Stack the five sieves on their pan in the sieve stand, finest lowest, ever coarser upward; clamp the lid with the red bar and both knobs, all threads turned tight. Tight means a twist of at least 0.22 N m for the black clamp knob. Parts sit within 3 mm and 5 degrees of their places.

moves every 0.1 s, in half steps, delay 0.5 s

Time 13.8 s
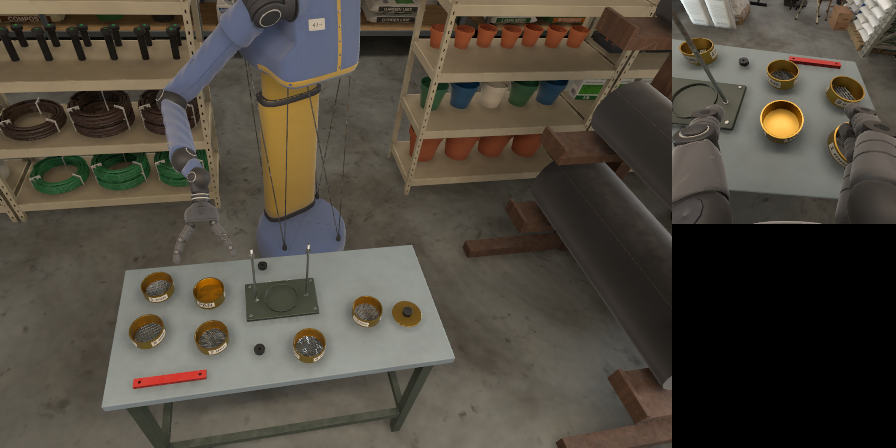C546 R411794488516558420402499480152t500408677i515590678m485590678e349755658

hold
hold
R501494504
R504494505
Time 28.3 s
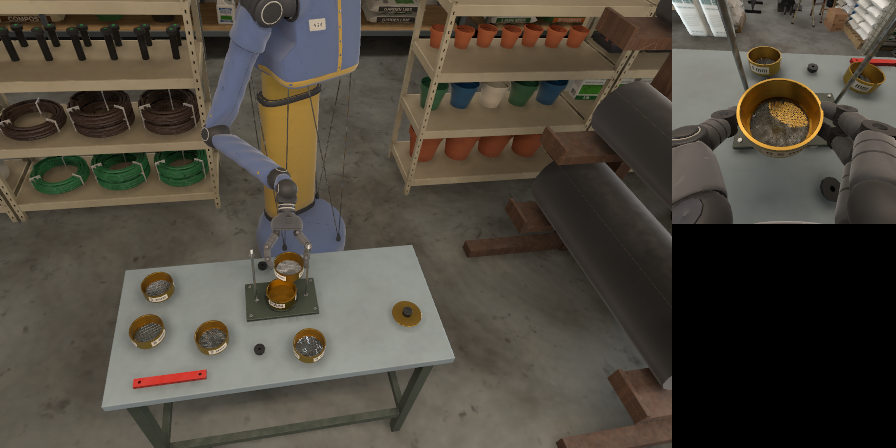C546 R479803488506555417400500492097t500435677i515554678m485554678e393781642

R501500493
hold
hold
hold
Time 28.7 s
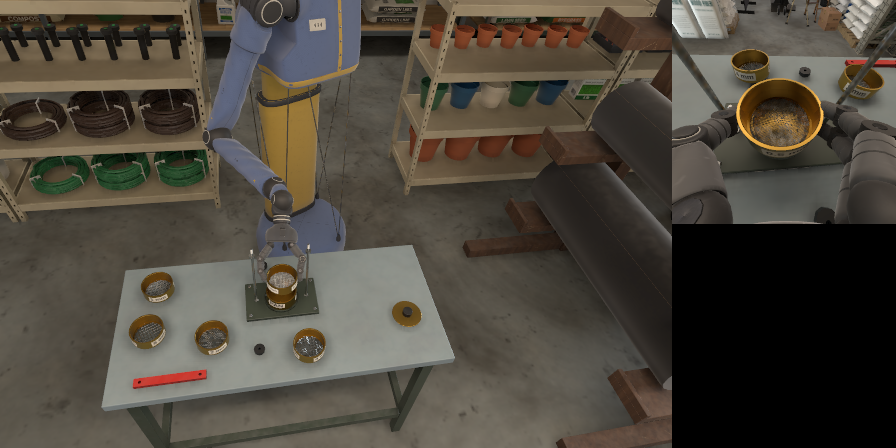C546 R476806479505555417400500494097t500435677i515554678m485554678e396781637

hold
R500498500
R500500496
R500502494
R500504494
R499506498
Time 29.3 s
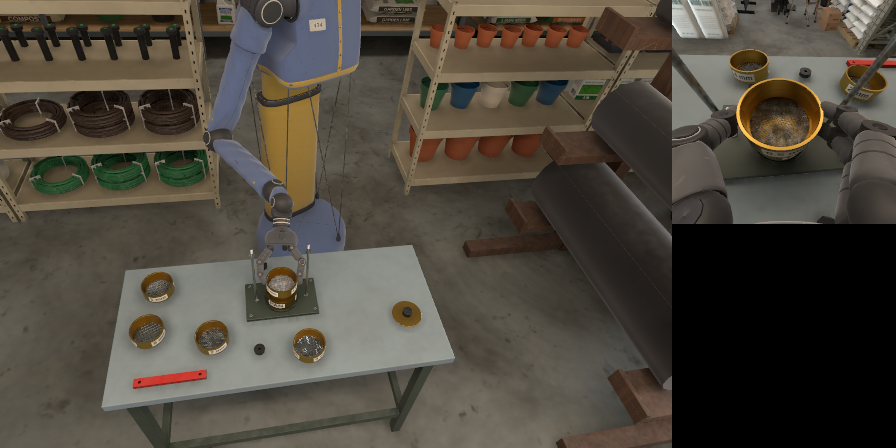C546 R476806478505555417400500494097t500435677i515554678m485554678e396781637

R499508503
R500508504
R501506502
R501504502
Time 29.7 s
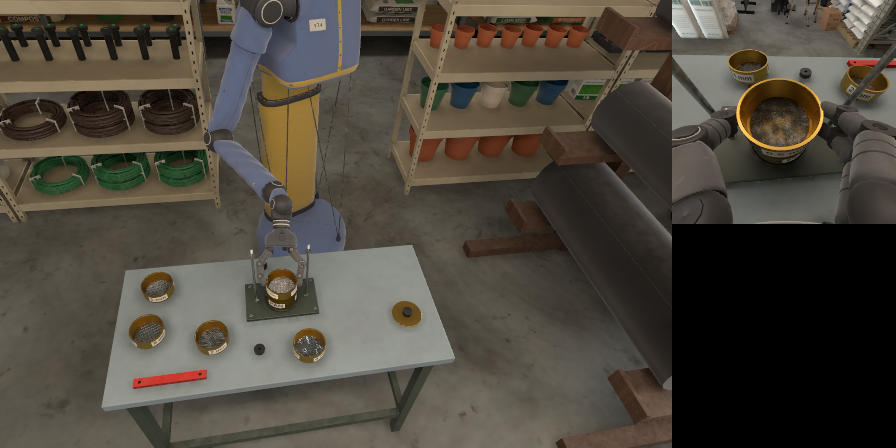C546 R476808476505555417400500494097t500435677i515554678m485554678e397781636

R501502504
R501500504
hold
hold
